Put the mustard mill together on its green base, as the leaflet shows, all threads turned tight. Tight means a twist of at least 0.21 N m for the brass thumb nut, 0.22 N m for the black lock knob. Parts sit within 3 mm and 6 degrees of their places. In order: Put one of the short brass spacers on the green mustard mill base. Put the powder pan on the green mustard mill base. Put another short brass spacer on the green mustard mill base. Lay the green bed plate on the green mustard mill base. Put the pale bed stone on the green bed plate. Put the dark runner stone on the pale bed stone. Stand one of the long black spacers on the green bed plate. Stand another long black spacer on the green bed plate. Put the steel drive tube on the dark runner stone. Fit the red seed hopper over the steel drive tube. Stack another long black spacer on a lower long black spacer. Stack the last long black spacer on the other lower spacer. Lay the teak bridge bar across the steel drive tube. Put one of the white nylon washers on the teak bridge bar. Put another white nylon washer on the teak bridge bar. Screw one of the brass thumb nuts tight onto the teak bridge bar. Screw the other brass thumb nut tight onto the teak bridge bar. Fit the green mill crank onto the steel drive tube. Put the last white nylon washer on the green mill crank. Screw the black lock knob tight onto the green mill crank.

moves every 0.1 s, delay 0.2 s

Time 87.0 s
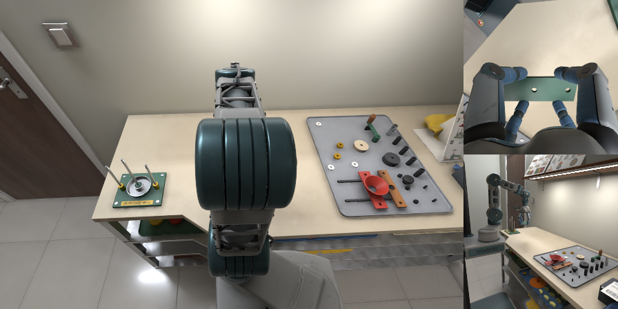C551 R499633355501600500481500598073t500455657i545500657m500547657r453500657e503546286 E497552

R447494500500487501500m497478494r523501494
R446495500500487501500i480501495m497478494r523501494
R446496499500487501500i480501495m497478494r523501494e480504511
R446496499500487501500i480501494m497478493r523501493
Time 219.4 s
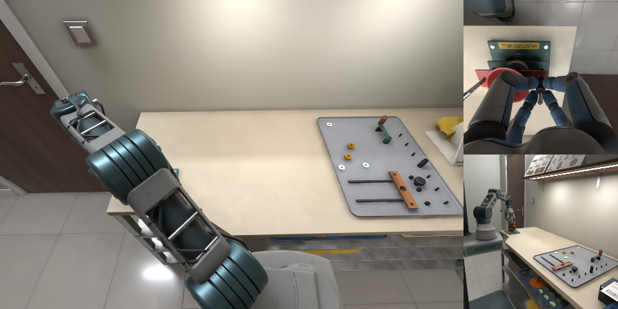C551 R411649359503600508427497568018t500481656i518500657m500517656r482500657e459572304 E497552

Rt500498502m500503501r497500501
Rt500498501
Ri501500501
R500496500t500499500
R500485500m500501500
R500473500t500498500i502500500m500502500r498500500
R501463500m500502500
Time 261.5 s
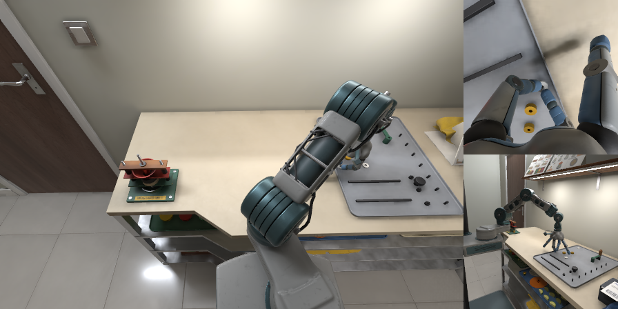C551 R608674380500600500460500592005t500489656i610500650m500513656r392500651e562571338 E497552

R450486495500497500500i501500499r504500502
R448486495500497500500
R447485495499497501500r504500502
R447485494499497501500
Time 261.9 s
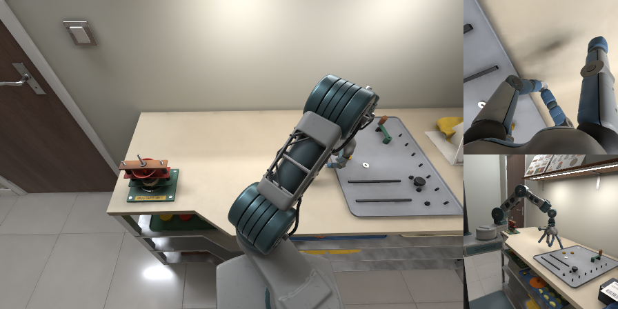C551 R589668378501600501457500590005t500489656i608500651m500513656r398500654e547565332 E497552

R448486494499497501500
R447486494499497500500
R447485495500497500500
R447485495500497501500
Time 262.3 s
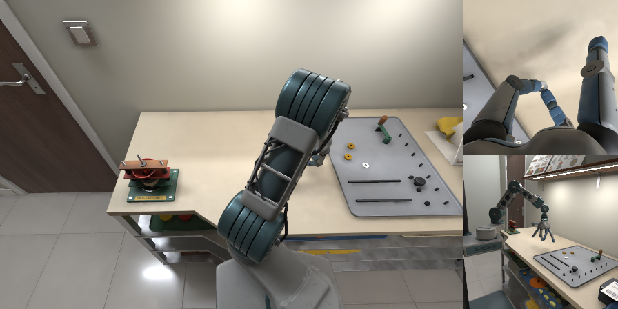C551 R566662375500600500453500588005t500489656i609500650m500513656r401500655e532557325 E497552

R448485495499497501500
R448486495499496501500
R447486495500496500500
R448485494500497500500
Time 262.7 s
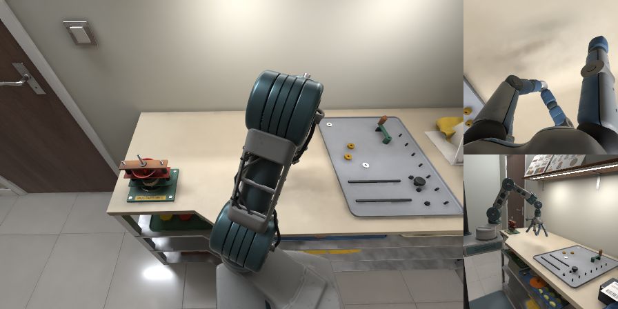C551 R543655373500600500450500586005t500489656i609500650m500513656r401500655e518553316 E497552

R448485495500497501500e477500481
R448486495499496501500e479500483
R447486494499496500500
R448485496500496500500
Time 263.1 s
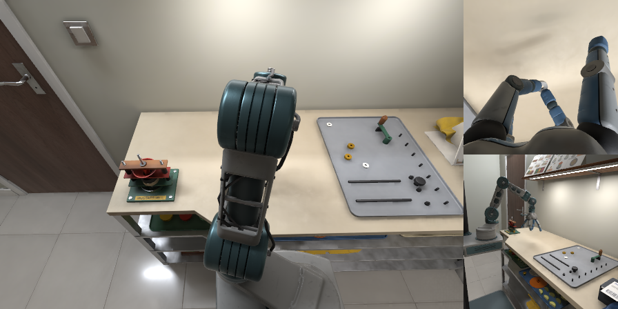C551 R521649370500600500445500584005t500489656i609500650m500513656r401500655e507551307 E497552

R448485495500496501500
R447486494500497501500
R447486495500497501500
R448486495500496501500
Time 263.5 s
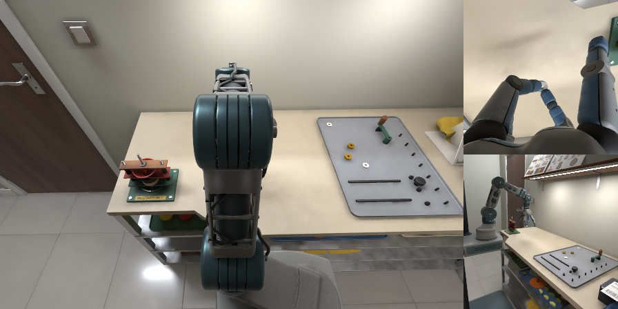C551 R498642368501600500441500580005t500489656i609500650m500513656r401500655e500550301 E497552

R448485495500496500500
R448485495500497500500
R447486495500497501500
R448486495500497501500
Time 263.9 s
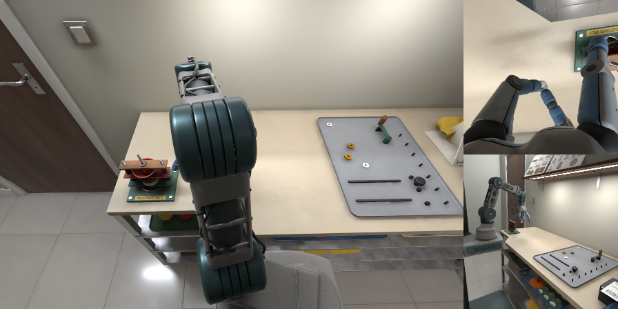C551 R475636365501600500437500577005t500489656i609500650m500513656r401500655e493550299 E497552

R448486495500496501500e479509505
R448486495500496501500
R447486494500497500500
R447487495500497500500
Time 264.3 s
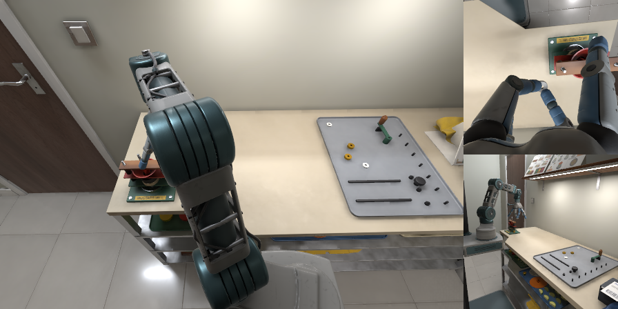C551 R452630363500600500433500574005t500489656i609500650m500513656r401500655e485553300 E497552

R447490496500497501500
R449496495
R452504495500498501500
R462514497500498501500
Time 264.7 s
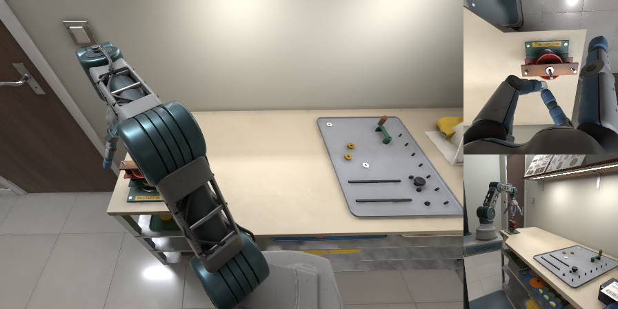C551 R429624360501600500430500571005t500489656i609500650m500513656r401500655e474558305 E497552

R474522499500498501500
R487525500
R495524501500499501500
R499515501
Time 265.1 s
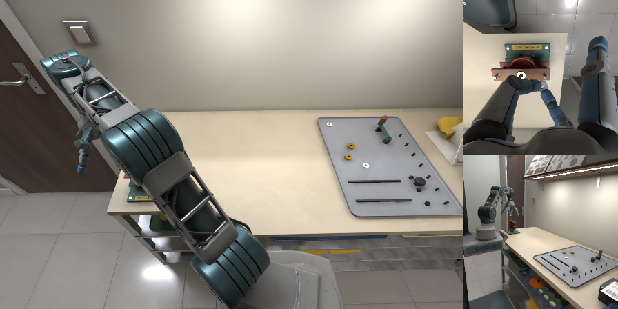C551 R412629358501600500428501569005t500489656i609500650m500513656r401500655e465566309 E497552

R501506500
hold
hold
R501501501
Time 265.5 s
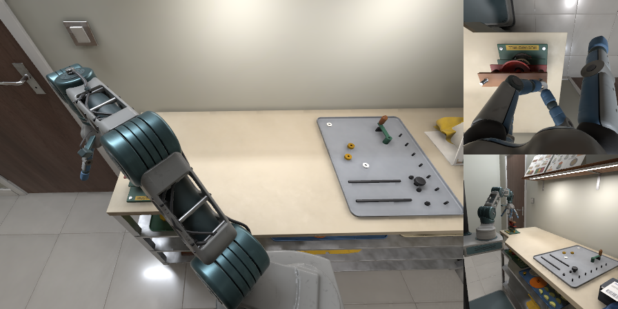C551 R411636358500600500427500569005t500489656i609500650m500513656r401500655e464568310 E497552

R501503501
R501505500e498504497
R500506500e498504497
R500506499
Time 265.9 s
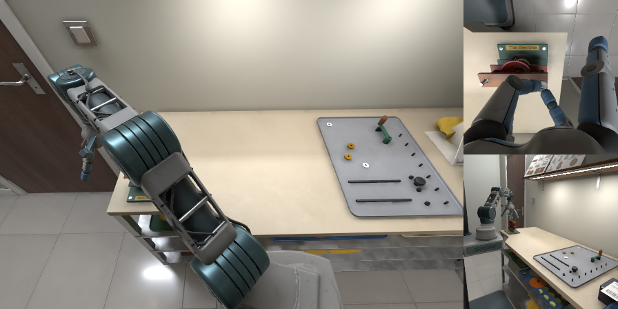C551 R411637359500600500427500569005t500489656i609500650m500513656r401500655e464568310 E497552

R500505501
R501503500
hold
hold
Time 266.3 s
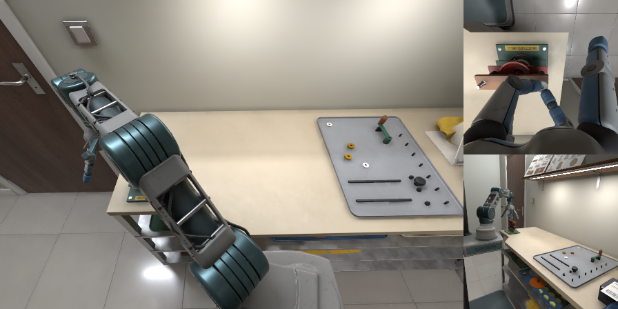C551 R411639359500600500427500569005t500489656i609500650m500513656r401500655e463569309 E497552

hold
Rr501500500
Rt500501499i504500497m500496498r494500497
Rt500494500i506500496m500503500r485500491
Rt500490501i512500490m500508501r481500488
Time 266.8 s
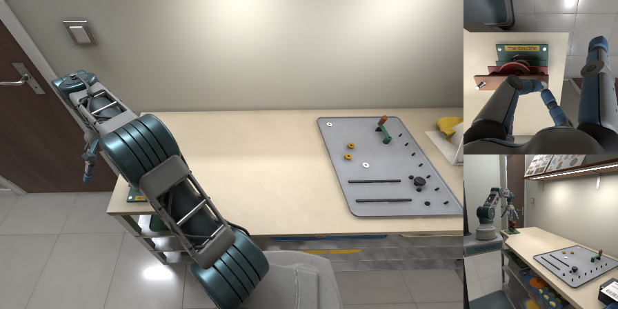C551 R411639358500600500427500569005t500489656i609500650m500513656r402500655e463568309 E497552

Rt500490502m500509502r483500488
Ri509500492r488500491
Rt500498500m500502501r492500493
hold
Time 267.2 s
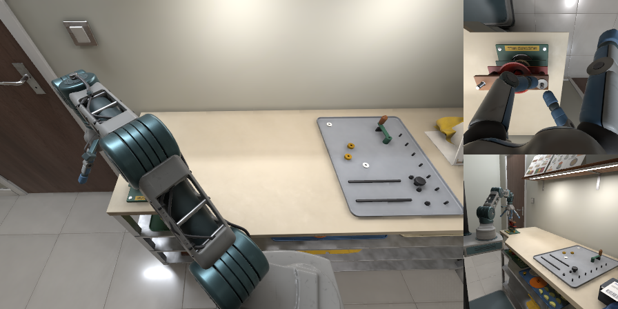C551 R411639358500600500427500569022t500479658i620500642m500520657r382500643e463568309 E497552

Rr498500498
hold
hold
R501489500t500496500m500504500
R503478501
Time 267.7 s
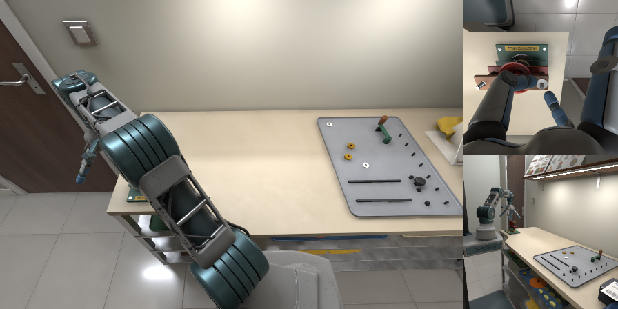C551 R411639358500600500427500569024t500478657i624500638m500521658r376500638e463568309 E497552

R511473501
R520474502
R534480504500501500500
R545489505500502499500
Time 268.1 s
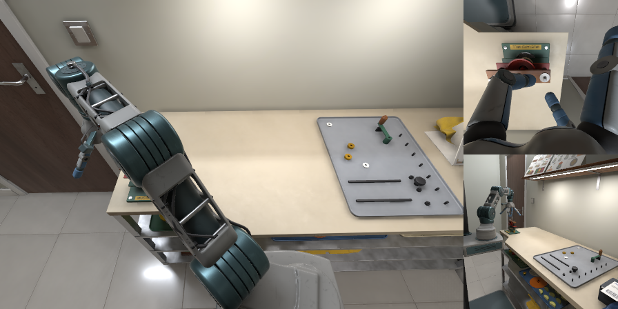C551 R414630359500600500427500569031t500475657i624500638m500525658r376500638e465566309 E497552

R551497505
R553503505500501500500
R554508505500502500500
R553510505
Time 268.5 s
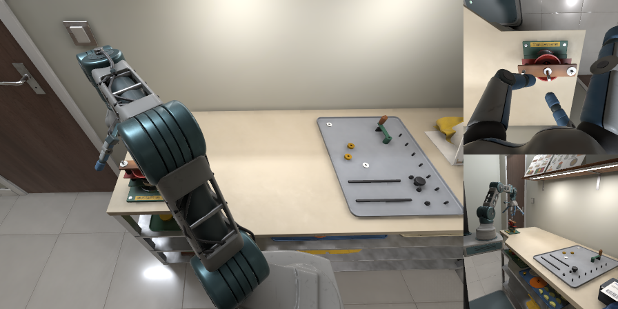C551 R433627361500600500429500570032t500475657i624500638m500525658r376500638e476558304 E497552

R553510506500502499500e518493492
R553510506
R553510505500502499500
R553510506
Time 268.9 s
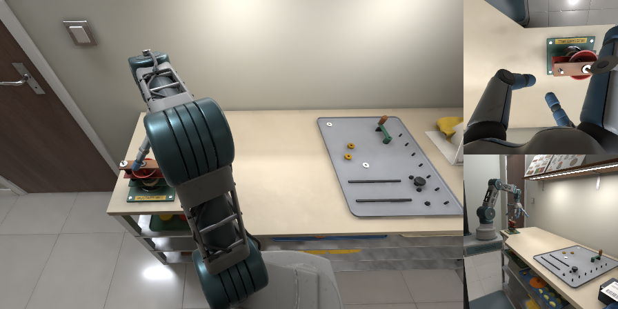C551 R457631364499600500431499572032t500474657i624500638m500525658r376500638e486552300 E497552

R553510506500502499500
R553510505
R553510505500502499500
R552511505499502499500
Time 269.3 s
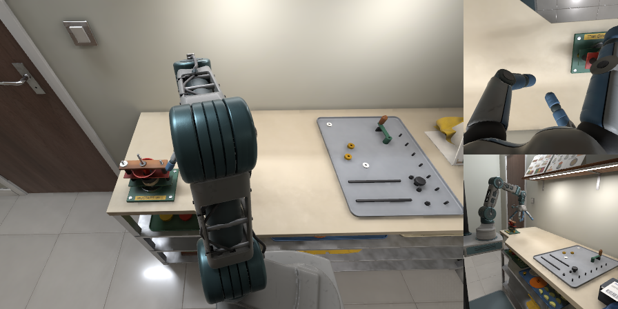C551 R479635366499600500432499573032t500474657i624500638m500525658r376500638e494550298 E497552

R552511505499502500500
R553511506500502500500
R553510506500502499500
R553510505500502499500
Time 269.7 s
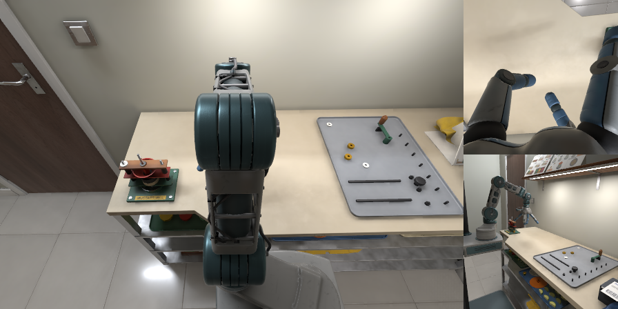C551 R502640368499600500434500575032t500474657i624500638m500525658r376500638e501549301 E497552

R553511505500502499500e515504514
R553510506500503500500e517506515
R552510505
R553511506500502499500
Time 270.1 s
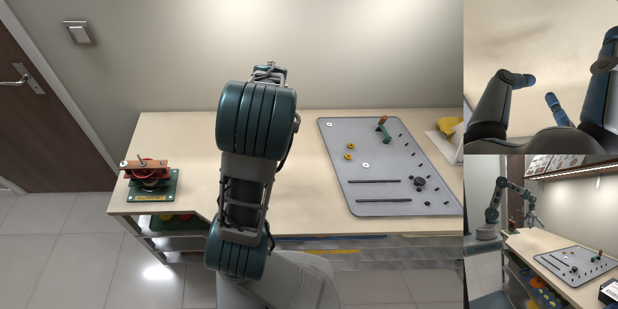C551 R525645371500600500436500577032t500474657i624500638m500525658r376500638e508550306 E497552

R553511506500502499500
R552510505501502499500
R553510505501502499500
R553510505500502500500
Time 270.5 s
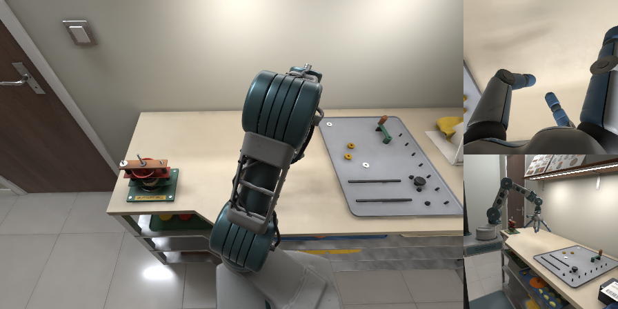C551 R548649373500600500438500579032t500474657i624500638m500525658r376500638e518552315 E497552

R553511506500502500500
R552511506
R552510505500502499500
R553510505
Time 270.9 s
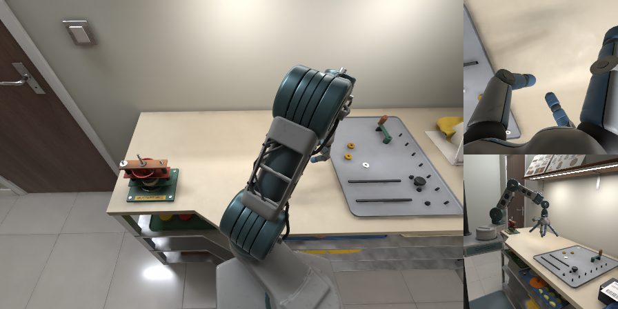C551 R571654376499600500440500580032t500474657i624500638m500525658r376500638e531555323 E497552

R553511506501502500500e535518515
R553511506501502500500
R552511505501502499500
R553511505
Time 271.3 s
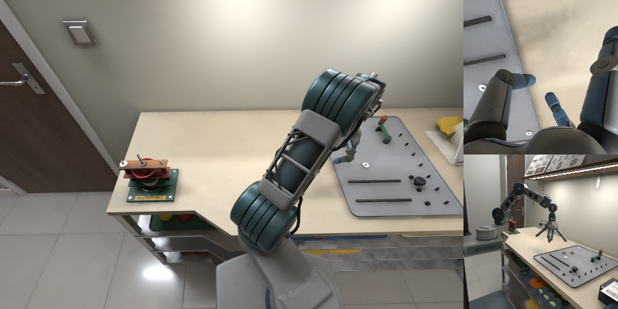C551 R594659378499600499443500582032t500474657i624500638m500525658r376500638e547561331 E497552

R552511505500501499500
R552510505500502500500
R550510506
R546510505501501499500
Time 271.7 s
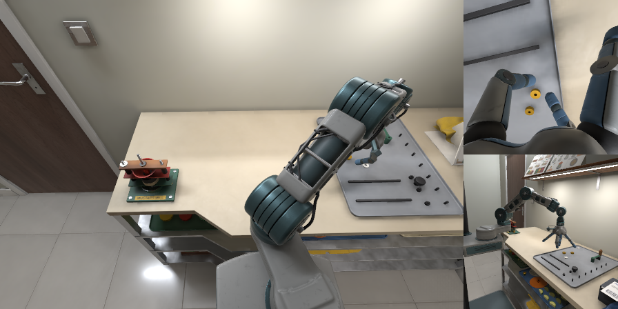C551 R616663381500600499444501583032t500474657i624500638m500525658r376500638e564569337 E497552

R533511503
R521512502
R510508502
R503503501
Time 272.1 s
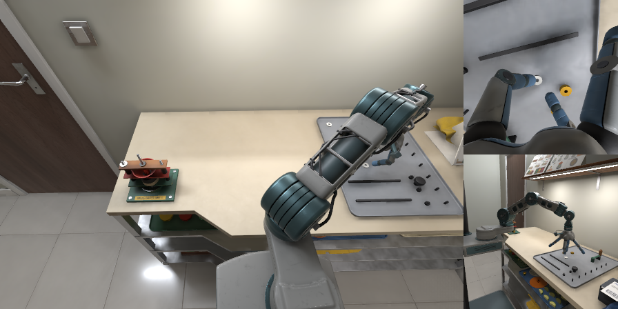C551 R633668382500600499445500584032t500474657i624500638m500525658r376500638e579578341 E497552

hold
hold
hold
hold
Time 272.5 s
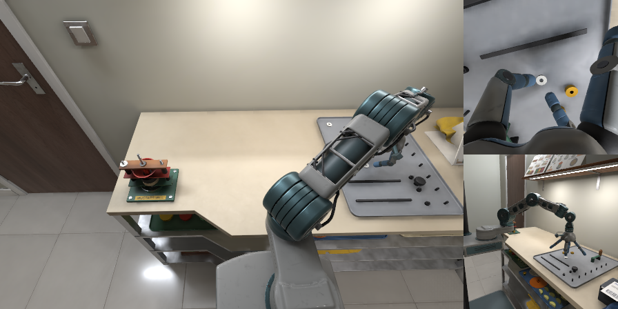C551 R635670383500600500445500584032t500474657i624500638m500525658r376500638e582580341 E497552

R499507500
R499514500
R500516500
R500513500
R500507499
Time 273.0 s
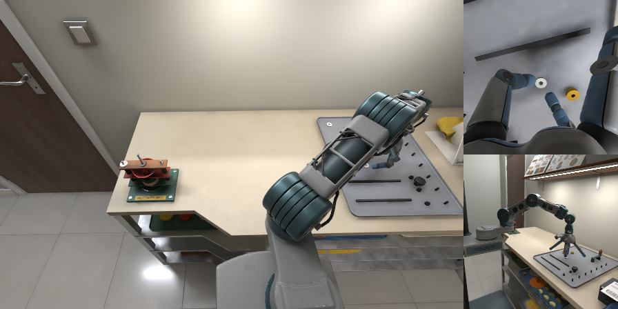C551 R635673383500600500445500584032t500474657i624500638m500525658r376500638e582581342 E497552

R500502500
hold
Rt500505500m500494500
hold
Rt500505500m500494500
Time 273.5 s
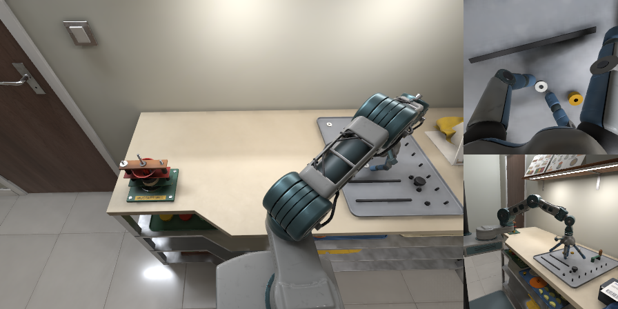C551 R635676383500600500445500584031t500475657i624500638m500525658r376500638e583582342 E497552

Rt500505500m500494500
Rt500505500m500494500
Rt500505500m500494500
Rt500505500m500494500
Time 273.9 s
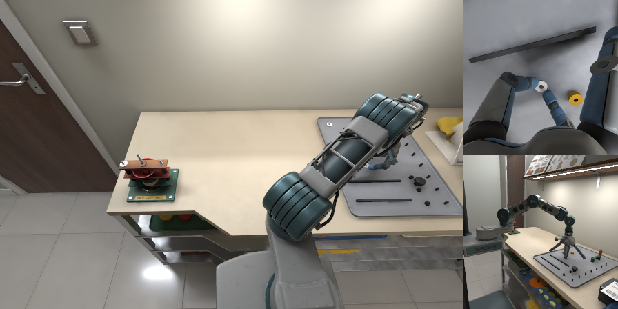C551 R635676383500600500445500584017t500482657i624500638m500517658r376500638e583582342 E497552

Rt500501499m500497498
Rt500503497i499500501m500493495r503500503
Rt500505498i496500504m500490495r506500505
Rt500506498i493500506m500490496r507500506
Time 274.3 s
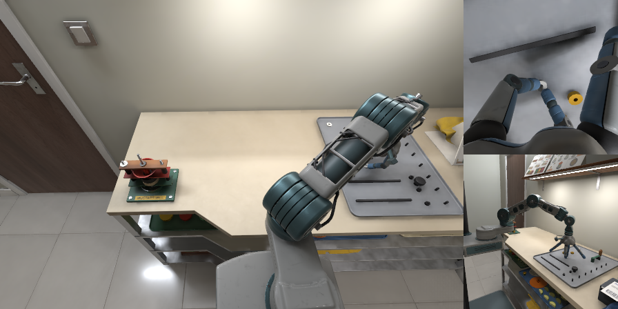C551 R635676383500600500445500584009t500485657i624500638m500513658r376500638e582582342 E497552

Rt500505498i493500506r507500505
Rt500505498i493500505m500491496r507500505
Ri493500505r507500505
Ri493500505r507500505
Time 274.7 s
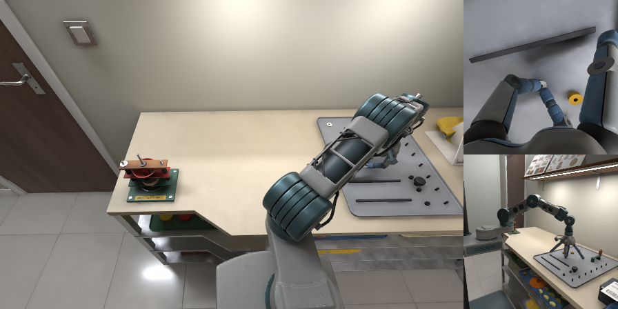C551 R635676383500600500445500584003t500487656i617500644m500510656r384500645e583582342 E497552

R499500500i493500505r507500505
R496495499i493500505m500491495r507500504
R490490498r507500504e488495497
R477488497i498500501r507500504
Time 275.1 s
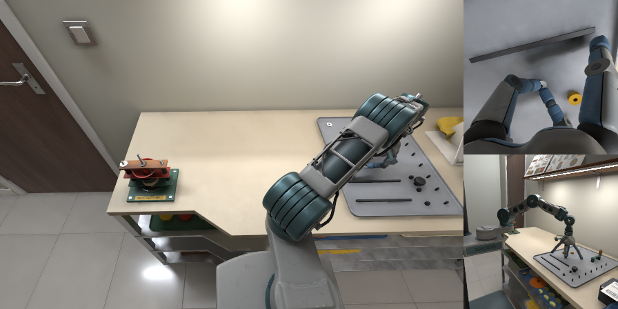C551 R635676383500600500445500584003t500487657i609500650m500510657r392500651e582582342 E497552

R465490497t500506497i502500499r507500504
R456490496500499500500
R450489494i500500499r503500501
R447489494499498501500i501500499
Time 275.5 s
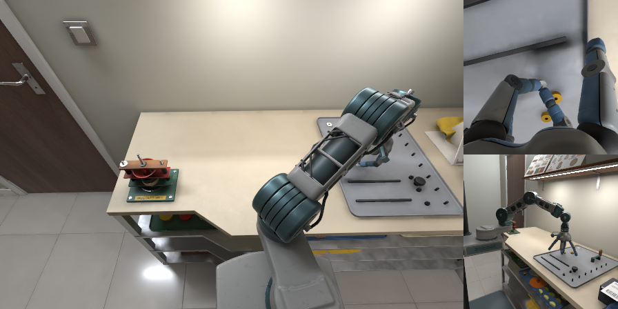C551 R623671381500600500445500584003t500487657i607500652m500510657r401500655e574577340 E497552

R447489494499498501500i499500500
R448489494499498500500i495500503
R448489494500498500500
R447489494499498501500
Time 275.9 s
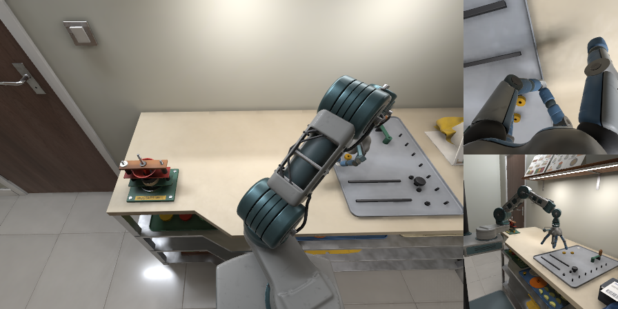C551 R601667379500600500443500582003t500487657i607500651m500510657r403500656e557568335 E497552

R448489494499498501500
R448489494499498501500
R448489494500498500500e464490482
R448489495500498500500
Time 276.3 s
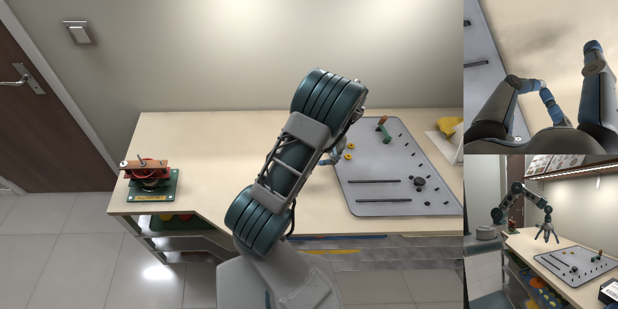C551 R578662376500600500441500580003t500487657i602500654m500510657r403500656e541560329 E497552

R447489494499498501500
R448489494499497501500
R448489494
R447489494500498500500
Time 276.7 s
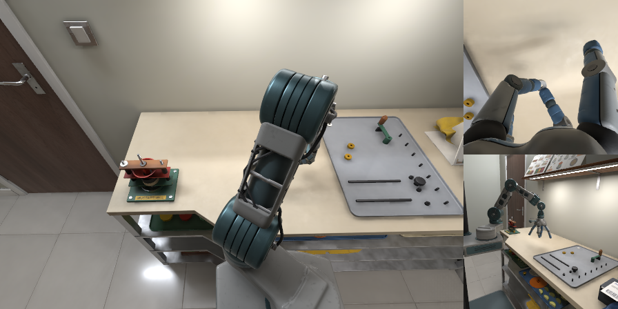C551 R555657373500600500438500579003t500487657i602500654m500510657r403500656e526555321 E497552

R448489494500497500500
R448489494499497501500
R448489494499498501500
R448489495500498501500
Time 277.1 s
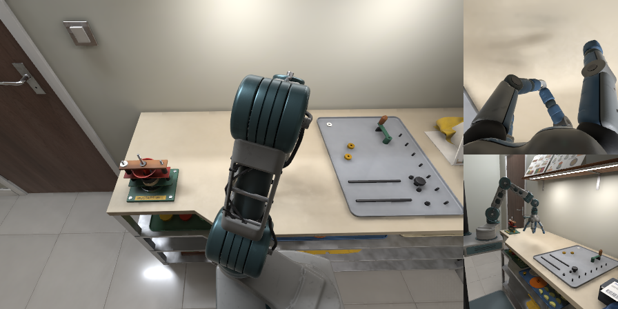C551 R533652371501600501435500576003t500487657i602500654m500510657r403500656e514551312 E497552

R447489495500497501500
R448489494
R448489494500498500500
R448489494500498500500e482502489
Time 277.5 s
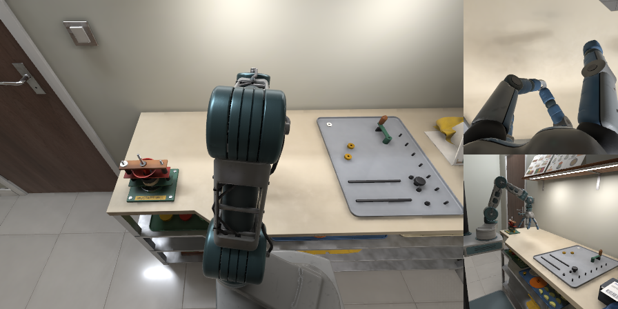C551 R510647368500600500433500574003t500487657i602500654m500510657r403500656e505550305 E497552

R448489494500498500500e482503491
R448490494500498501500e484503494
R448490495500498501500
R448489495500498501500
